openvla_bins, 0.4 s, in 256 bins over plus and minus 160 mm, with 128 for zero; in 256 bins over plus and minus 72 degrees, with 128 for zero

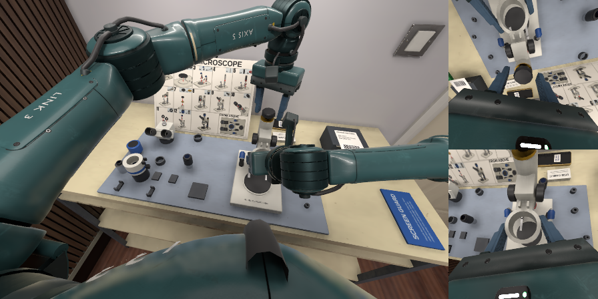R 104 24 461, -6 -2 100, 100 -6 6, 66. L 124 -106 476, 1 70 71, -81 -42 42, 55. Base. Head 10 46. Camera 1344, 0 -70 -72

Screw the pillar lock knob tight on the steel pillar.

128 128 128 128 128 128 153 128 128 128 128 127 129 114 128 128 128 128 128
